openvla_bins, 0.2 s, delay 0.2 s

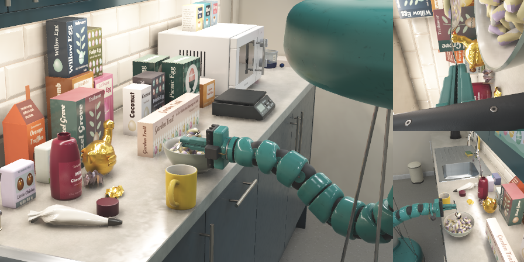R -31 30 1739, -91 -14 40, 4 91 41, 2. Camera 642, 2 -96 -29

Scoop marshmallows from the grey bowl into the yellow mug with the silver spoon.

128 128 128 128 128 128 1
